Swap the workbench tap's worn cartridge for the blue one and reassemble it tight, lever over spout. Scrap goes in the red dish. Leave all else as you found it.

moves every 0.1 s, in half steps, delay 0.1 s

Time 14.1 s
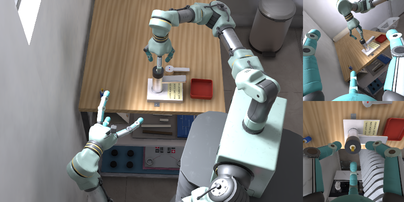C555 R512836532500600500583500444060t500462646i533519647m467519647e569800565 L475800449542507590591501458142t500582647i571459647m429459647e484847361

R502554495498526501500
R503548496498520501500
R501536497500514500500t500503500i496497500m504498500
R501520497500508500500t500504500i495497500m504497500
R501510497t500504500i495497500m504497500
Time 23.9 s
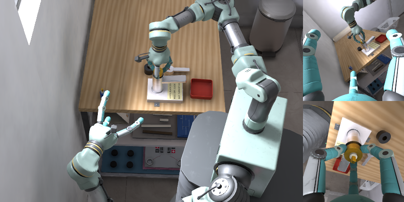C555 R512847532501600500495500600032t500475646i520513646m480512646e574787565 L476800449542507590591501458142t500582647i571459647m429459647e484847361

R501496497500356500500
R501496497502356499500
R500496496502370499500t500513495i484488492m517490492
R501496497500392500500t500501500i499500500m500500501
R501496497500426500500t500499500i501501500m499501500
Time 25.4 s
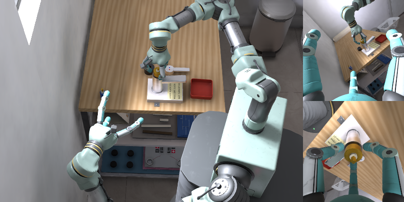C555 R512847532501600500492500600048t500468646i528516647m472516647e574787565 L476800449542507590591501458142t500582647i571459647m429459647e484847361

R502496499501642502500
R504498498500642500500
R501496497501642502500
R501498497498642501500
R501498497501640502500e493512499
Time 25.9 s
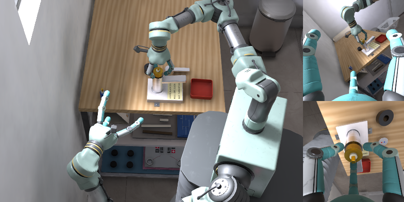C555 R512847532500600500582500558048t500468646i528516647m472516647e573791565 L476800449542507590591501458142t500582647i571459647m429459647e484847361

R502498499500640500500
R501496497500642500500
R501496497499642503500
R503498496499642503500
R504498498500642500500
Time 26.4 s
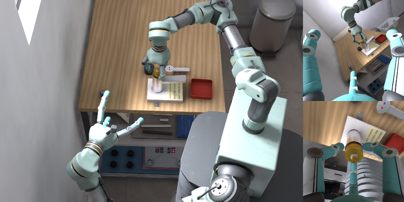C555 R512847532500600500592500460048t500468646i528516647m472516647e573794566 L476800449542507590591501458142t500582647i571459647m429459647e484847361

R502498499500642500500
R501496497500642500500
R501496497500640500500
R501496497498640501500
R501498497498642501500
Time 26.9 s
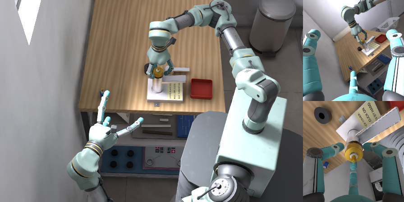C555 R512846532500600500512500401048t500468646i528516647m472516647e572799566 L476800449542507590591501458142t500582647i571459647m429459647e484847361

R502498499499642503500
R501498497500642500500
R501498497500642500500
R501498497500642500500
R502498499500626500500t500504500i496497500m504497500
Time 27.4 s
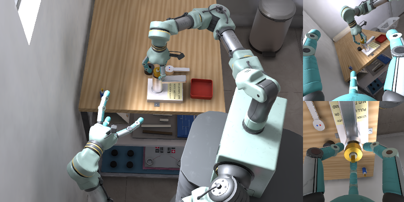C555 R512847532500600500421500439048t500468646i528516647m472516647e571804565 L476800449542507590591501458142t500582647i571459647m429459647e484847361

R504496498500602500500
R504496498500568500500t500504500i496497500m504498500
R501496497501536502500t500504500i496498500m504498500
R501498497t500499500i496498500m504498500
Ri495498500m504498500
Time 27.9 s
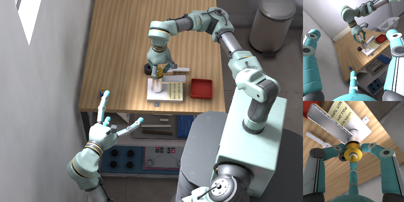C555 R512847532500600500401500484037t500472647i523513647m477513647e570807565 L476800449542507590591501458142t500582647i571459647m429459647e484847361

Rt500506498i493497497m506496497
Rt500517494i481489490m519489490
R502498499500496500500t500525489i471484481m529484481
R502496499500476500500t500523490i473485483m527485483
R502496499500450500500t500520491i476486486m524486486
R502496499500416500500t500518492i478487487m523487487
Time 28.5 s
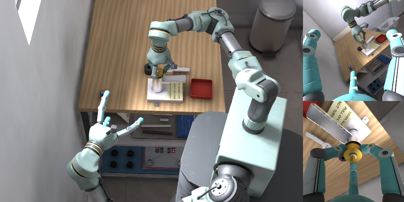C555 R512847532500600500403500477033t500474646i521512646m479512646e571806565 L476800449542507590591501458142t500582647i571459647m429459647e484847361

R502496499500388500500i479488488m521487488
R502496499500368500500t500517493i479488489m521488489
R502496499500362500500i480488489m520488489
R500496500502360499500t500516494
R500496500502360499500i481489490m519488490
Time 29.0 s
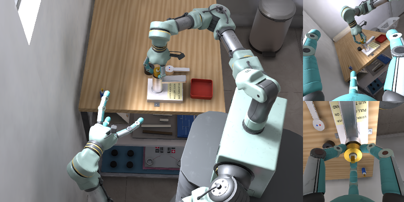C555 R512847531500600499453500412033t500474646i521512646m479512646e572802566 L476800449542507590591501458142t500582647i571459647m429459647e484847361

R500496500502358499500
R500496500500358500500
R500496500500358500500
R500496500500360500500
R499496498500360500500
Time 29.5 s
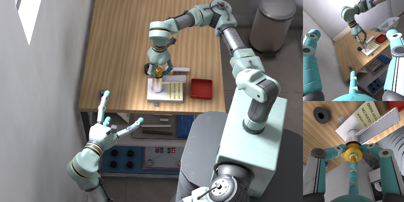C555 R512847532500600499551499414033t500475646i521513646m479513646e573797566 L476800449542507590591501458142t500582647i571459647m429459647e484847361

R499496498502360499500
R499496498503358501500
R499496498501358502500
R499496498500358500500
R499496498500360500500t500514494m519489490
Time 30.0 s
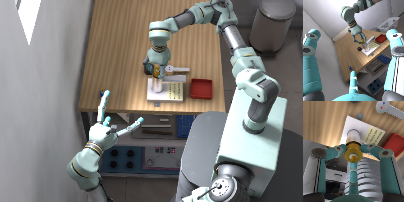C555 R512847532500600500600500499033t500475646i520513646m479513646e573793566 L476800449542507590591501458142t500582647i571459647m429459647e484847361

R501496497502360499500
R501496497502360499500
R501496497502358499500
R501496497500358500500m521488489e498476496
R501496497500358500500
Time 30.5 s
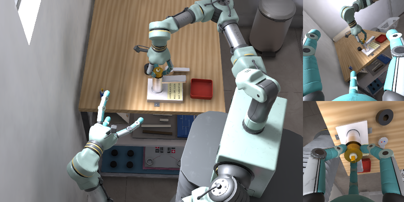C555 R512846532501600500552500585033t500475646i520513646m479513646e573789565 L475800449542507590591501458142t500582647i571459647m429459647e484847361

R501496497500360500500m521489490
R501496497502360499500
R501496497500360500500
R501496497500358500500
R501496497500362500500t500511495i486491493m516491493
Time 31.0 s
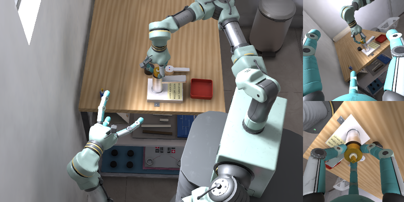C555 R512846532500600500454500589033t500475646i520513646m479513646e574785565 L476800449542507590591501458142t500582647i571459647m429459647e484847361

R501496497500382500500t500504499i495497498m506497498
R501496497500408500500t500499500i501500500m499500500
R502496499500446500500t500498500i502501500m498501500
R502498499500482500500t500497500i503502500m498502500
R502498499501516502500t500497500i504502500m497503500
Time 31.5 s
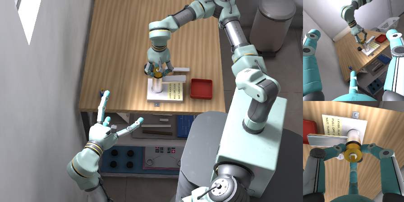C555 R512846532500600500407500538038t500472646i522514646m476514646e574783564 L476800449542507590591501458142t500582647i571459647m429459647e484847361

R502498499501544502500t500496500i504502500m496502500
R504498498500580500500t500498500i504501500
R503498496500610500500t500499500
R501496497500632500500
R501496497500638500500
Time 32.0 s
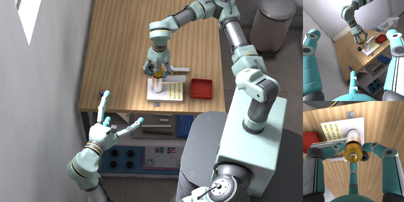C555 R512846532500600500436500577047t500468646i527516646m473516646e574785565 L476800449542507590591501458142t500582647i571459647m429459647e484847361

R501496497498642501500
R502498499499642503500e496512500
R502498499501642502500
R504498498500642500500
R503496496500642500500
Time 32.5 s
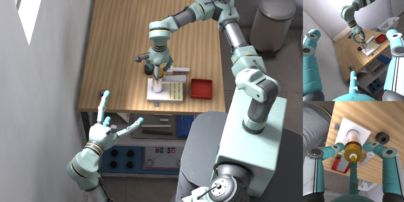C555 R512846532500600500533500595048t500468646i528516646m472516646e574788565 L476800449542507590591501458142t500582647i571459647m429459647e484847361

R501496497500642500500
R501498497501640502500
R501498497499640503500
R502498499499642503500
R502496499498642501500
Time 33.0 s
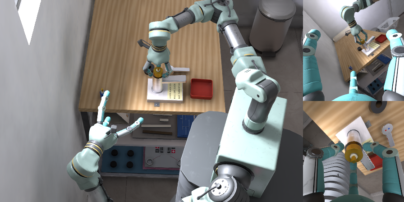C555 R512846532500600500598500521048t500468646i528516646m472516646e573792566 L475800449542507590591501458142t500582647i571459647m429459647e484847361

R502496499500642500500
R501498497500642500500
R501498497500642500500
R501498497498640501500
R501496497498640501500
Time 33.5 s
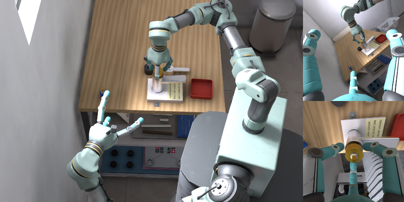C555 R512846532500600500568500426048t500468646i528516646m472516646e573797566 L476800449542507590591501458142t500582647i571459647m429459647e484847361

R503498496500642500500
R501496497500642500500
R501498497500642500500e490514498
R501496497501642502500
R502498499501642502500
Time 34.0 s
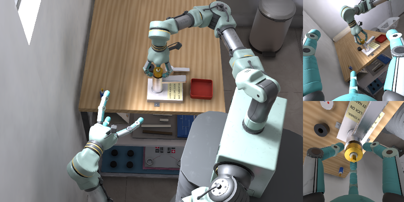C555 R512846532500600500471500404048t500468646i528516646m472516646e572800566 L476800449542507590591501458142t500582647i571459647m429459647e484847361

R504498498499640503500
R502498499498636501500t500504500i497498500m503498500
R501496497498614501500t500505500i496498500m504498500
R501496497500586500500m504498500
R501496497500552500500i496498500m504498500
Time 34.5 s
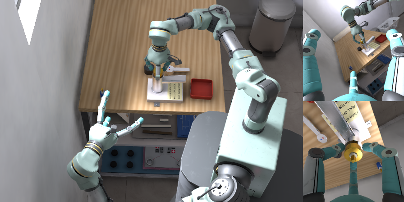C555 R512846532500600500405500468041t500472647i525515646m475514646e571805565 L476800449542507590591501458142t500582647i571459647m429459647e484847361

Rt500499500i496498500m504498500
Ri496498500m504498500
Rt500503499i498498499m503498499
Rt500510496i490494495m510494495
R504498498t500516494i483490491m518490491
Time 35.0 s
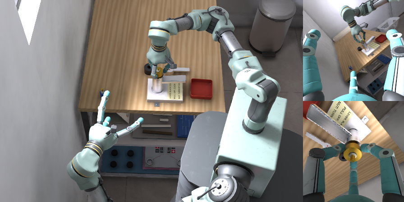C555 R512846532500600500401500484036t500472646i522512646m479512646e571806565 L475800449542507590591501458142t500582647i571459647m429459647e484847361

R504498498500486500500t500517493i480489490m520489489
R504496498500464500500t500516494m519489490
R501496497500432500500
R501496497502400499500m519489490
R502496499502376499500i482488490
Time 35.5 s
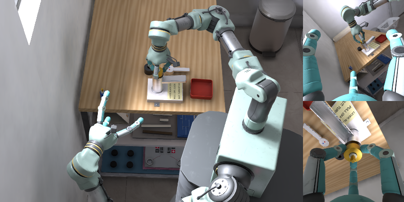C555 R512846532500600500412500453034t500474646i521513646m479512646e571804565 L476800449542507590591501458142t500582647i571459647m429459647e484847361

R502496499502364499500
R502496499500360500500
R502496499500360500500
R502496499500360500500
R500496500500360500500
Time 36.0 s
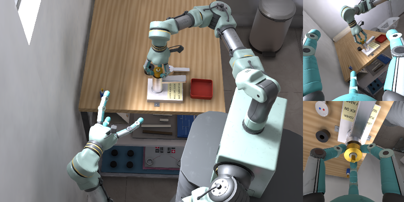C555 R512846531500600500492500400034t500474646i521513646m479512646e572799566 L476800449542507590591501458142t500582647i571459647m429459647e484847361

R500496500502360499500
R500496500502360499500
R500496500501358502500
R500496500500358500500
R500496500500358500500i482487490m520490490
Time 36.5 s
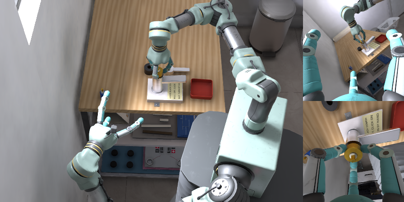C555 R512846532500600499581499442034t500475646i521514646m479513646e573794566 L476800449542507590591501458142t500582647i571459647m429459647e484847361

R500496500502360499500
R499496498503360501500
R499496498501360502500
R499496498500358500500
R499496498500358500500
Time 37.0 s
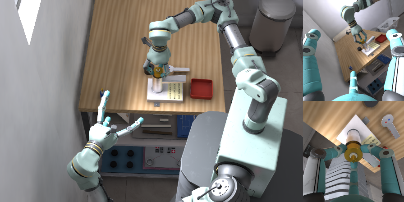C555 R512846532500600500592500539034t500475646i521513646m480513646e573791565 L476800449542507590591501458142t500582647i571459647m429459647e484847361

R499496498502358499500
R499496498500360500500
R499496498500360500500
R499494498500360500500
R499494498501358502500
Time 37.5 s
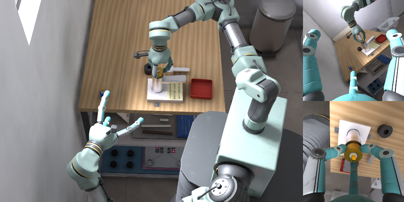C555 R512846532501600500514500599034t500475646i521513646m480513646e574787565 L476800449542507590591501458142t500582647i571459647m429459647e484847361

R501494497501358502500
R500492496502358499500
R500492496502358499500
R500490496502370499500
R501490497500392500500
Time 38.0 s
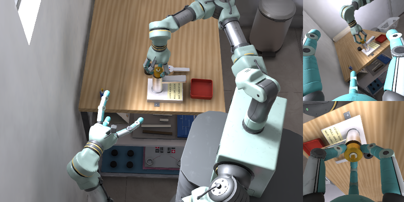C555 R512846532500600500423500564034t500475646i521513646m480513646e574784565 L475800449542507590591501458142t500582647i571459647m429459647e484847361

R501490497500426500500i481488490
R501490497500458500500
hold
hold
hold
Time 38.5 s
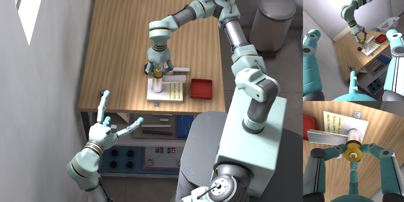C555 R512846532500600500406500535034t500474646i521513646m480513646e574783564 L475800449542507590591501458142t500582647i571459647m429459647e484847361

hold
R503494496501502502500t500508497i490494496m510495496
R503498496501504502500t500501500i499500500m501500500
R503498496500508500500t500499500i501501500m499501500
R501498497500514500500t500497500i502501500m498501500
R501500497500528500500t500496499i503502499m497501499e492498497
R501500497500546500500t500497500
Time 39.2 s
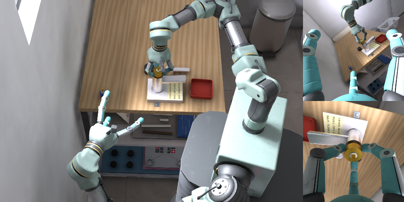C555 R512846532500600500408500540039t500472646i523514646m478515646e574783565 L476800449542507590591502458142t500582647i571459647m429459647e484847361

R503498496500580500500i503501500m496502500
R504498498500610500500
R504498498500630500500t500499500i502501501m497501501
R502498499498638501500
R501498497498640501500t500499500
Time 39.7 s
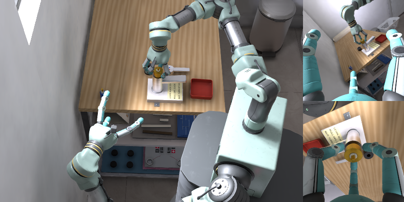C555 R512846532500600500454500589046t500469646i527516646m473516646e574785565 L476800449542507590591501458142t500582647i571459647m429459647e484847361

R501496497499640503500i501500500
R501496497501640502500
R502496499501640502500m499500500
R502498499500642500500
R502498499498642501500
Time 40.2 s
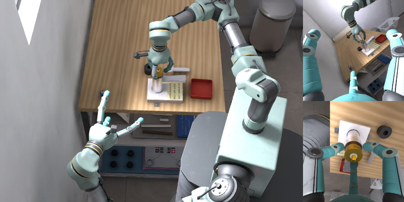C555 R512846532500600500552500586048t500468646i528516647m473516647e574789565 L476800449542507590591501458142t500582647i571459647m429459647e484847361

R501498497498642501500e493512499
R501498497500640500500
R501496497500640500500
R503496496500640500500
R503498496501640502500
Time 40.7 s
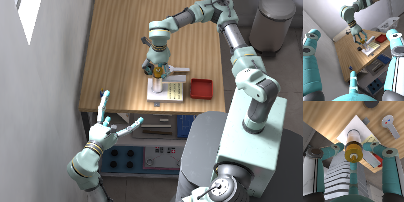C555 R512846532501600500600499500048t500468646i528516647m472516647e573792566 L476800449542507590591501458142t500582647i571459647m429459647e484847361

R502498499501642502500
R502498499498642501500
R502496499498642501500
R501496497498640501500
R501496497500640500500
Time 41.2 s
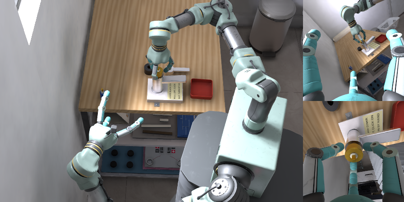C555 R512846532500600499551499414048t500468646i528516647m472516647e573797566 L476800449542507590591501458142t500582647i571459647m429459647e484847361

R501498497500640500500
R501498497500640500500
R501498497500640500500
R501498497501636502500t500504500i497498500m504498500
R504498498501616502500i496498500m505497500
